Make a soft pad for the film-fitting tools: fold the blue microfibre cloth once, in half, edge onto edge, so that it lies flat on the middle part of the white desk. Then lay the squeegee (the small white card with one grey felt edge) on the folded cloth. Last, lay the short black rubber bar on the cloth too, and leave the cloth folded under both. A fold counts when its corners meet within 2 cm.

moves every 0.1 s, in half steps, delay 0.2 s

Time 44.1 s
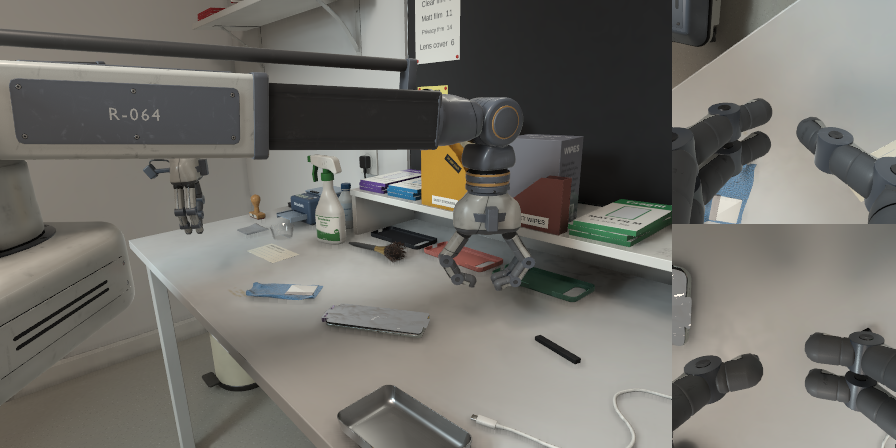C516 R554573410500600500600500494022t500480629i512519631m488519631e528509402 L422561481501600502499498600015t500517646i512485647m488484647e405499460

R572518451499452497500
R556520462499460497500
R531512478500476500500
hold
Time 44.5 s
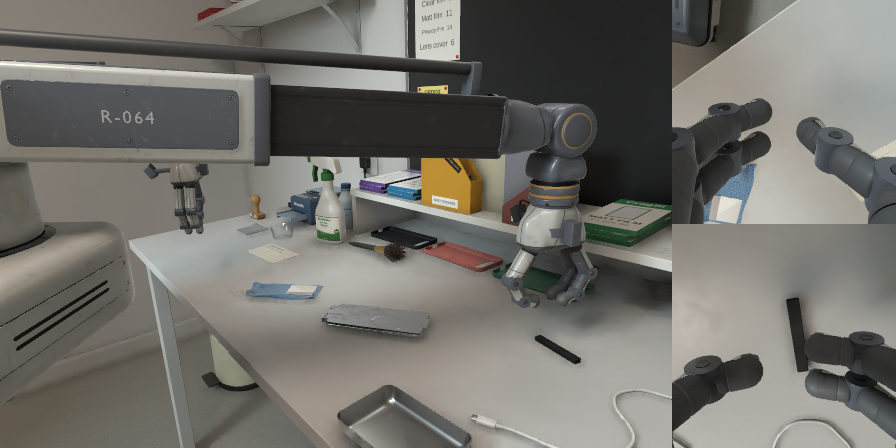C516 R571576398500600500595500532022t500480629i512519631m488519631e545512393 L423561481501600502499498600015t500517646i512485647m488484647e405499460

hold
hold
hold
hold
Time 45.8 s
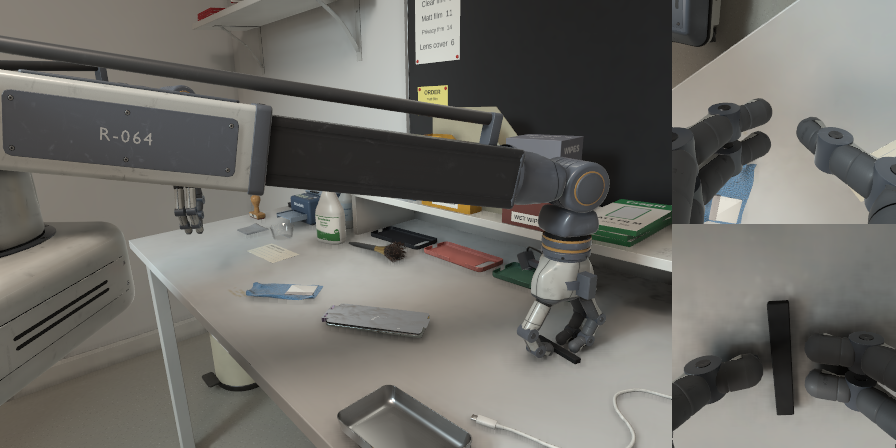C516 R574593396500600500592500538022t500480629i512519630m488519630e549527391 L422560481501600502499498600015t500517646i512485647m488484647e405499460

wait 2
R498502499t500499501
Rt500503501i500497501m500497501
R498500499t500504501i500496501m500496501
Ri500496501
Rt500503500i500495500m500495500
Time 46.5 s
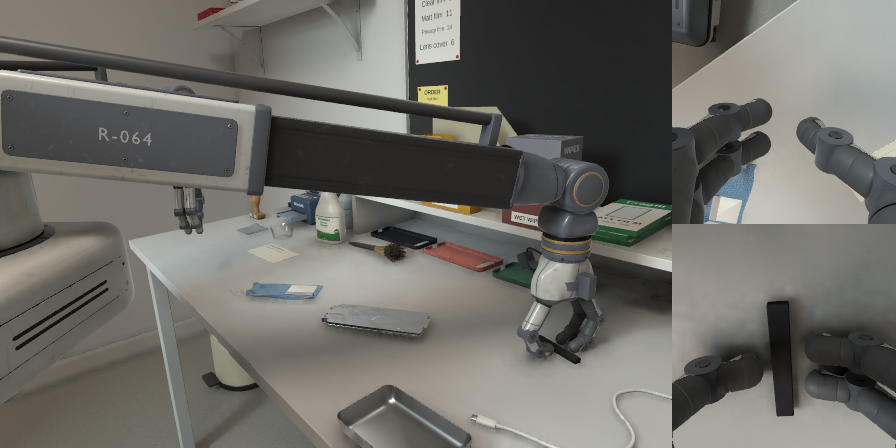C516 R574593396501600500592499538020t500481629i512518630m488518630e549527391 L422561481501600502499498600015t500517646i512485647m488484647e405499460

Rt500503500i500495500m500495500
Ri500495500m500495500
Rt500503501i500496501m500496501
Rt500503501i500496501m500496501
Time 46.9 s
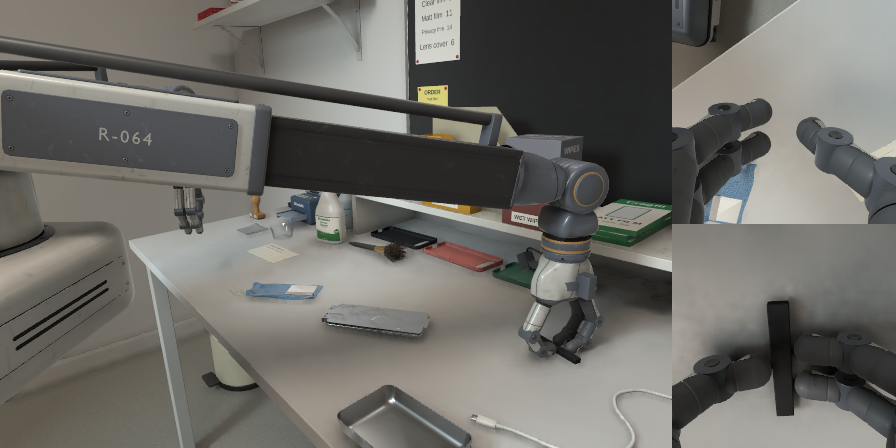C516 R574593396501600500592499538011t500485629i512513630m488513630e549527391 L422561481501600502499498600015t500517646i512485647m488484647e405499460

Rt500499500i500500499m500501500
Rt500501499i500499499m500499499
Rt500501498i500499498
R496496498t500503499i500497499m500497499
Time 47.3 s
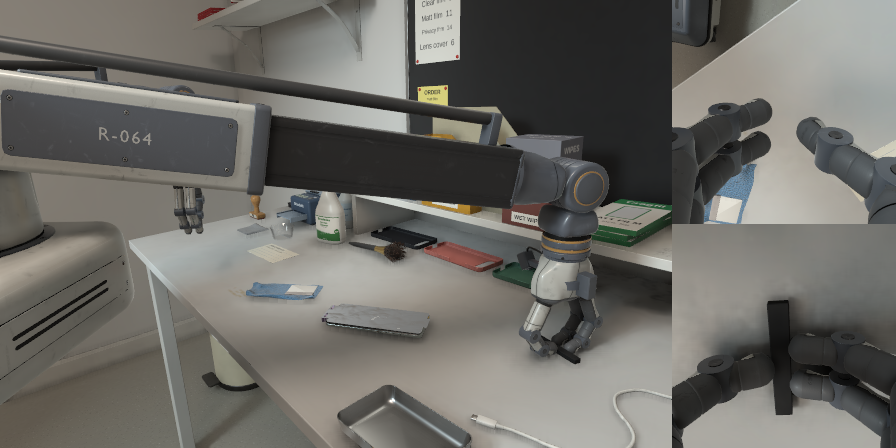C516 R574593396501600500592499538008t500486629i512511630m488511630e549527391 L422560481501600502499498600015t500517646i512485647m488484647e405499460

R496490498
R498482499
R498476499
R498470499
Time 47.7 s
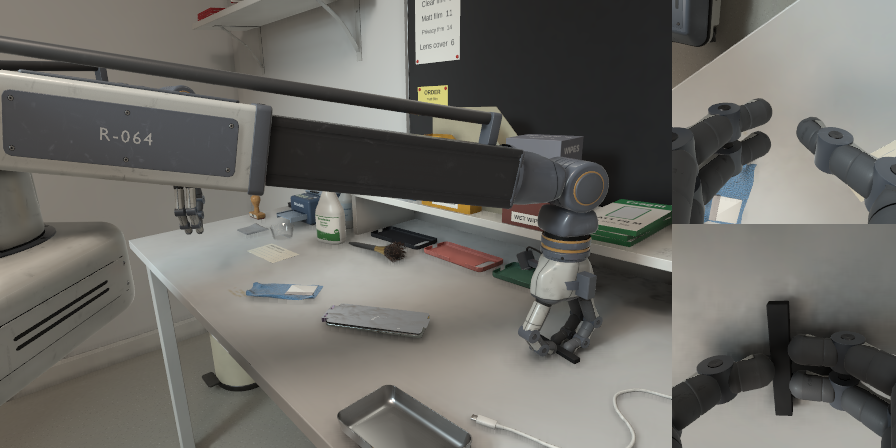C516 R573593396500600500592500538007t500486629i512510630m488510630e549526391 L423561481501600502499498600015t500517646i512485647m488484647e405499460

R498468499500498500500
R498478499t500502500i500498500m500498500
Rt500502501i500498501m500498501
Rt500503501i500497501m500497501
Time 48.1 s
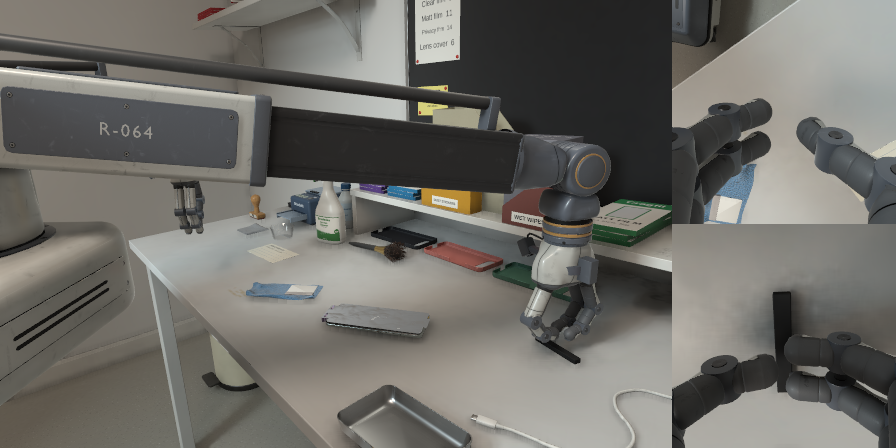C516 R574587396500600500592500539003t500488628i512508629m488508629e549522391 L422560481501600502499498600015t500517646i512485647m488484647e405499460

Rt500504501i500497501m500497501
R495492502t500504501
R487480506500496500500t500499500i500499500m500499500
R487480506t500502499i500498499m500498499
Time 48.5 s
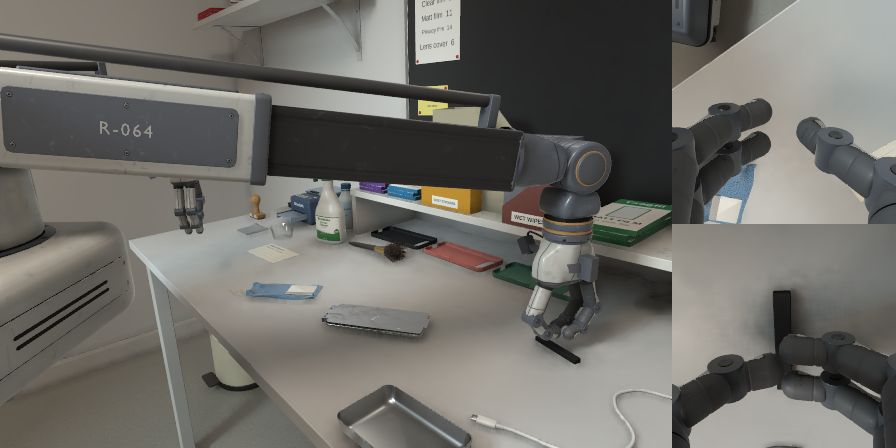C516 R573587396500600500592500539000t500492629i512506630m488505630e549521391 L423561481501600502499498600015t500517646i512485647m488484647e405499460

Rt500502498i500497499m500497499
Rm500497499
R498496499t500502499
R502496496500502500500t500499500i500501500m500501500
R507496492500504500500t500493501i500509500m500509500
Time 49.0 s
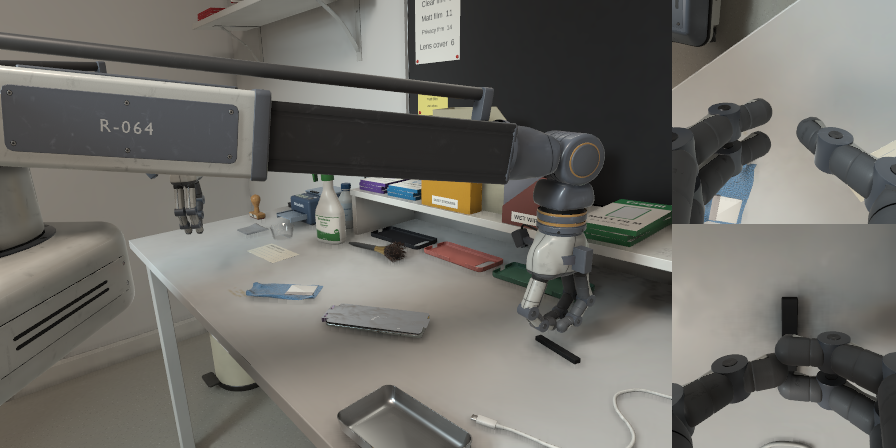C516 R572584397500600500591500541000t500493628i512503630m488503630e548519392 L423561481501600502499498600015t500517646i512485647m488484647e405499460

R507496492500504500500t500487501i500512500m500512500
Rt500487501i500515501m500515501
hold
hold
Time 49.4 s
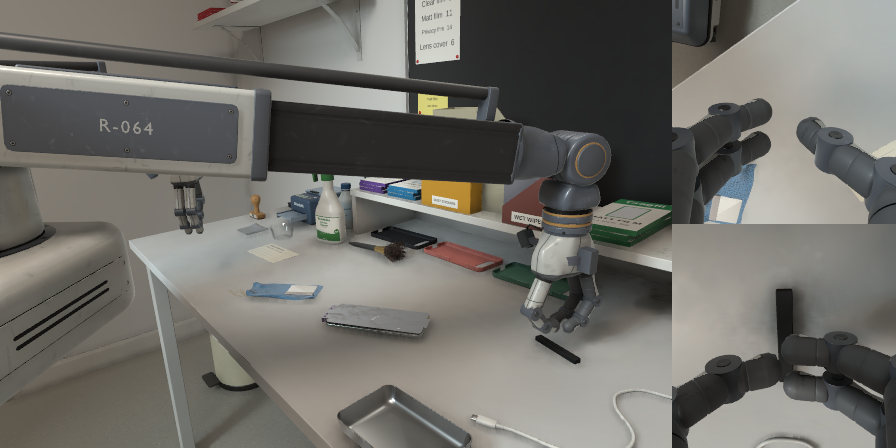C516 R573584396500600500592500539004t500488629i512509630m488509630e549519391 L423561481501600502499498600015t500517646i512485647m488484647e405499460

Ri500503500m500503500
hold
hold
hold
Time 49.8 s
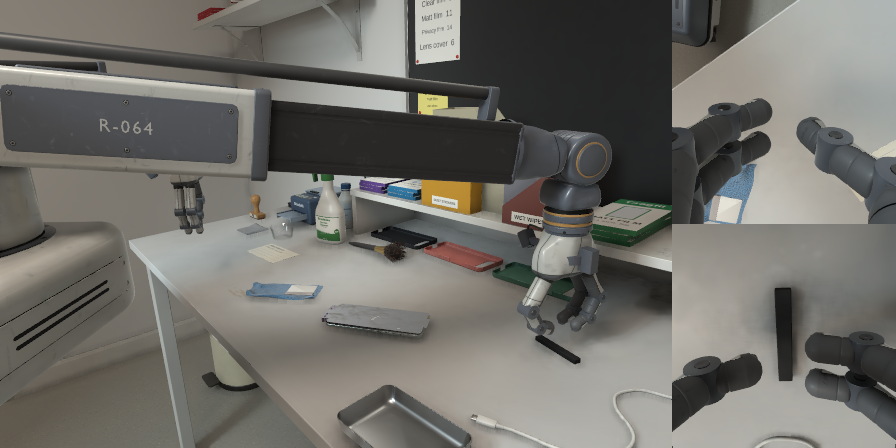C516 R573584396500600500592500538024t500479630i512520631m488520631e549519391 L423561481501600502499498600015t500517646i512485647m488484647e405499460

R498522499500502500500
R500546500500504500500
R500546500
R498532499
R496516498
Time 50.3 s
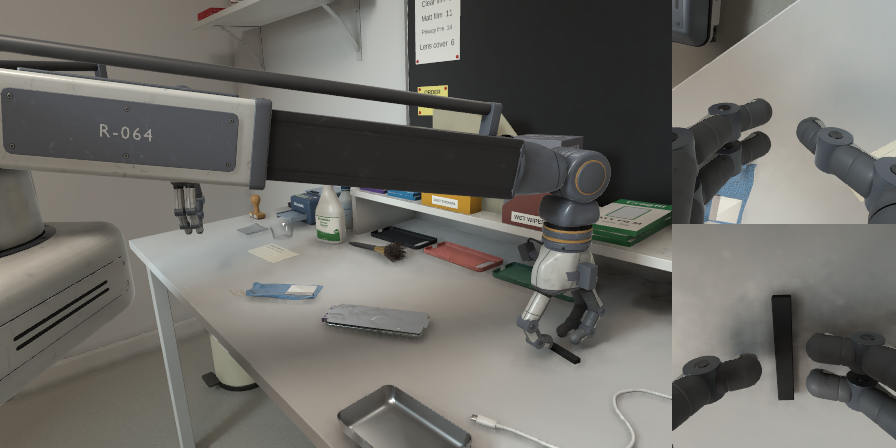C516 R574591396500600500593500537024t500479630i512520631m488520631e549524391 L423561481501600502499498600015t500517646i512485647m488484647e405499460

hold
hold
Rt500505501i500496501m500497501
Rm500496501
Rt500505501i500496501m500496501
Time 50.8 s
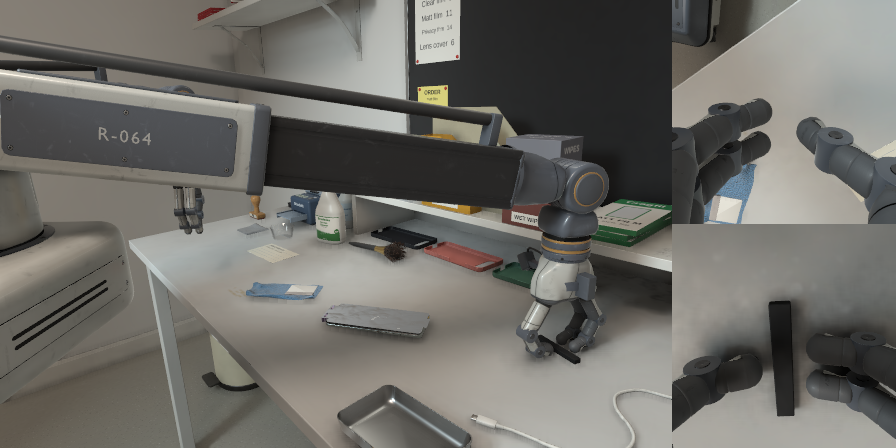C516 R574593396500600500593500537023t500479629i512520630m488520630e550527391 L422561481501600502499498600015t500517646i512485647m488484647e405499460

Rt500503501i500496501m500496501
Ri500496501m500496501
Rt500502501i500496501m500496501
Rt500502501i500496501m500496501
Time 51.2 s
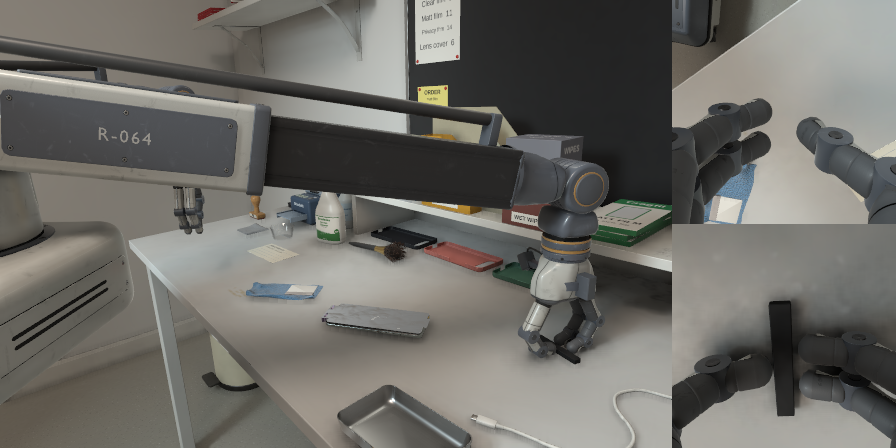C516 R574593396500600500593500537013t500485629i512515630m488515630e549527391 L422561481501600502499498600015t500517646i512485647m488484647e405499460

Rt500503501i500496501m500496501
Rt500498500i500498500m500495500
Rt500500499i500500499m500500499
Rt500501499i500499499m500499499
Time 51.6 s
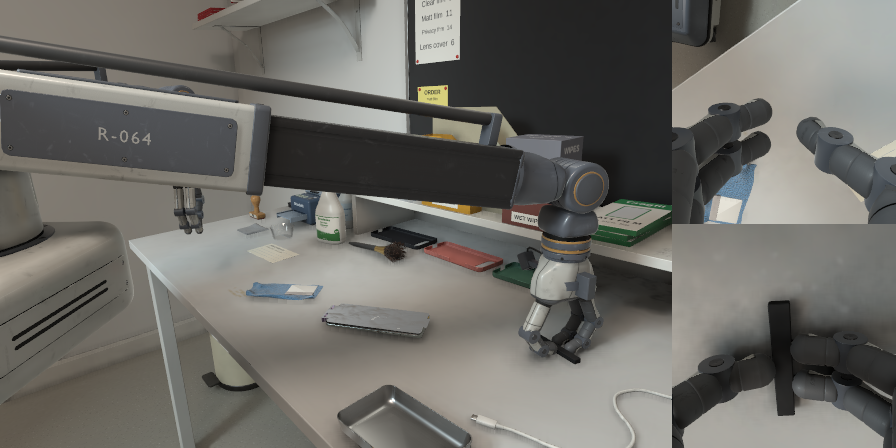C516 R574593396500600500593500537008t500487629i512512631m488512631e549527391 L422560481501600502499498600015t500517646i512485647m488484647e405499460

Rt500502499
Rt500502500
Ri500498500
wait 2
R498498499
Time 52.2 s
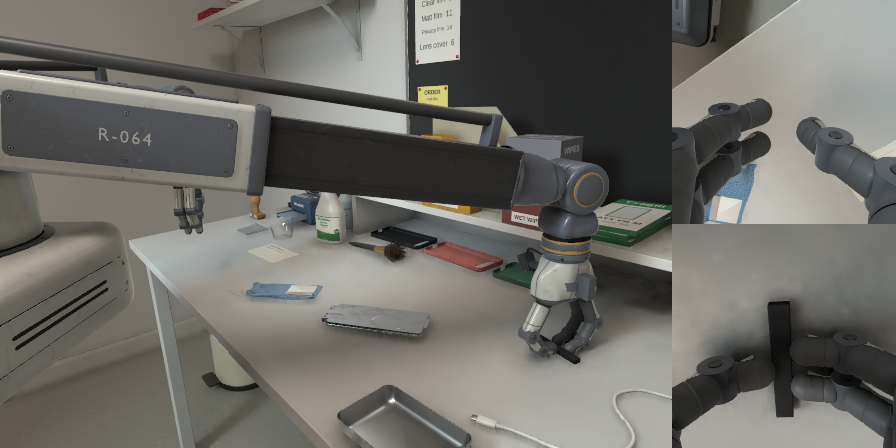C516 R574593396500600500593500537008t500486628i512511629m488511629e549527391 L422560481501600502499498600015t500517646i512485647m488484647e405499460

R498492499
R498486499
R498480499
R498476499t500503499m500498500
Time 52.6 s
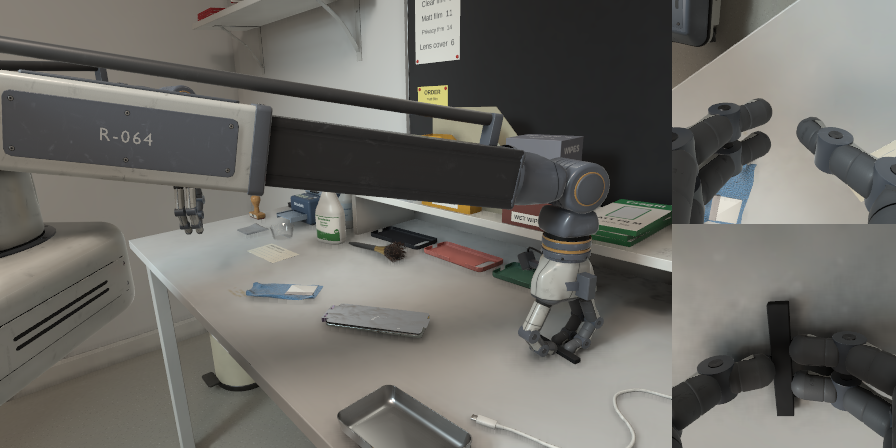C516 R574593396500600500593500537008t500486629i512511630m488511630e549527391 L423561481501600502499498600015t500517646i512485647m488484647e405499460

R498476499
R498478499
R498478499i500498500m500497499
R498484499
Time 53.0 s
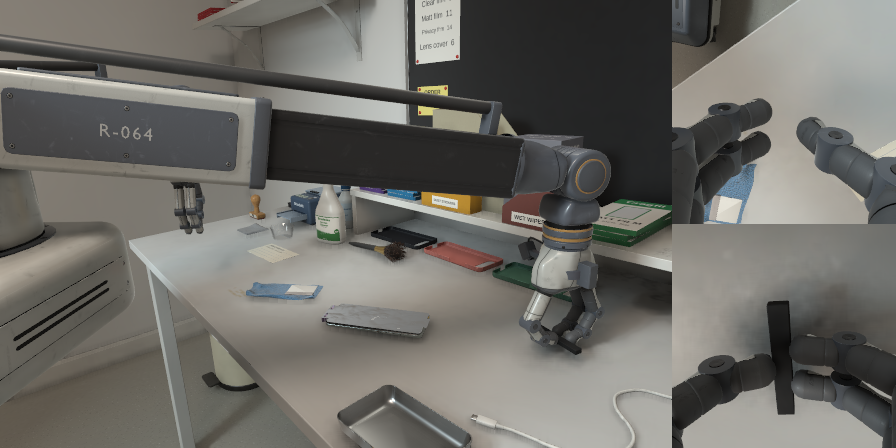C516 R574589396500600500593500537007t500487629i512511630m488511631e549523391 L423560481501600502499498600015t500517646i512485647m488484647e405499460

hold
hold
R479468509500490500500
R457442521500480500500
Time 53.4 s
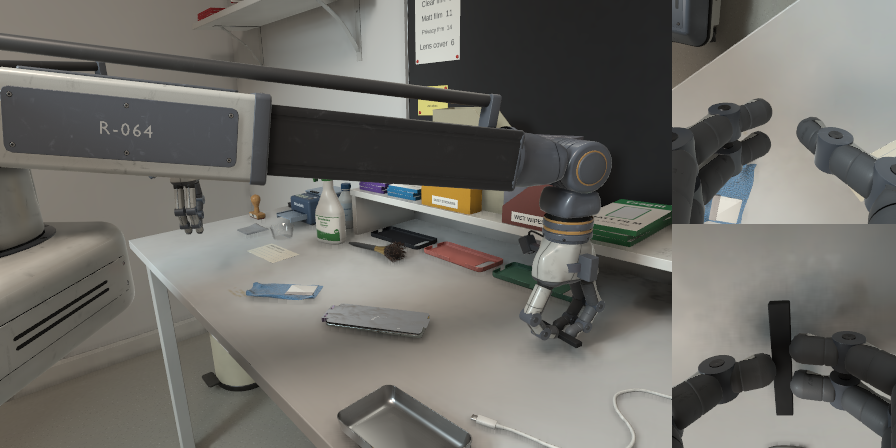C516 R574587396500600500593500537007t500487629i512511631m488511630e549521391 L423561481501600502499498600015t500517646i512485647m488484647e405499460

R431444537500472500500
R416462548500468500500
R405480554500466500500
R402492555500464500500
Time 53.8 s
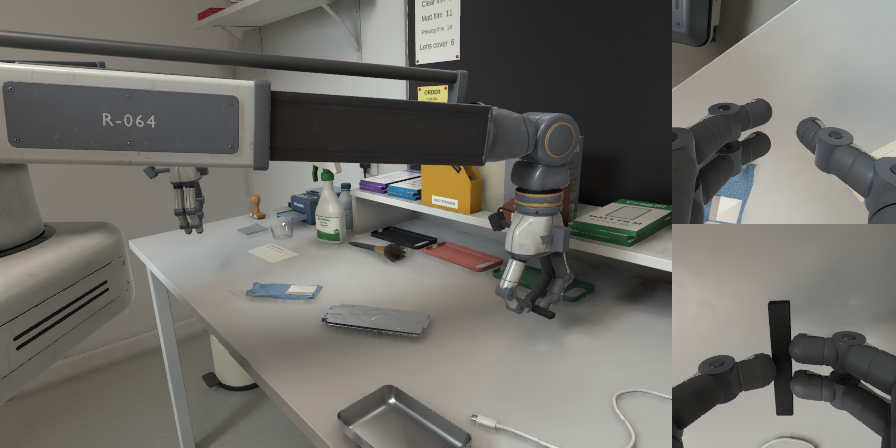C516 R563578402500600500586500551007t500487629i512511631m488511630e541514395 L422560481501600502499498600015t500517646i512485647m488484647e405499460

R402496555502464501500
R402498555502466501500
R402498555500466500500t500503499i500497499
R402498555499464502500
